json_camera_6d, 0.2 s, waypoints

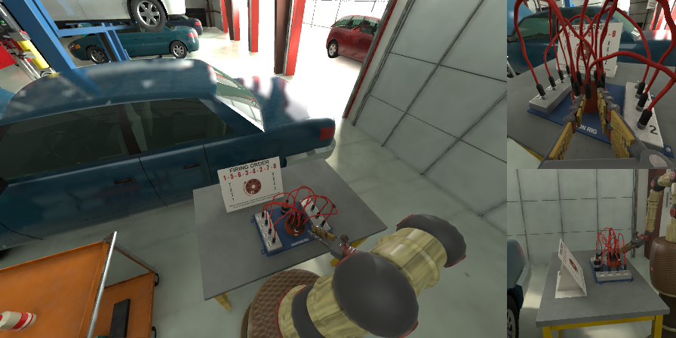R 323 336 913, -60 -25 76, 76 -46 45, 26. Base. Camera 1014, 0 -70 -71
{"arm": {"position": [0.323, 0.336, 0.913], "rotation": [-0.233, -0.851, -0.471, 0.763, -0.460, 0.454], "gripper": 0.026}, "base": [0.000, 0.000, 0.000]}

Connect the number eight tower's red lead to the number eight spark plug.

{"arm": {"position": [0.364, 0.339, 0.903], "rotation": [-0.370, -0.880, -0.298, 0.752, -0.472, 0.461], "gripper": 0.042}, "base": [0.000, 0.000, 0.000]}
